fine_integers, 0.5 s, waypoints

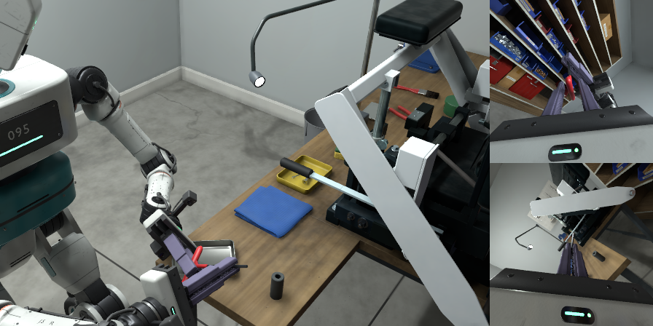R 645 75 934, 11 99 -7, 47 -11 -88, 4. L 590 46 896, 88 -44 17, -37 -40 84, 35. Camera 1056 -463 1632, -48 67 -57, 80 60 4
64487,7485,93389,-16257,-3243,-4640,359,58991,4567,89646,14836,4237,13522,3525

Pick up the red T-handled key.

64485,7480,93400,-16263,-3236,-4621,3559,58977,4576,89646,14835,4235,13523,25
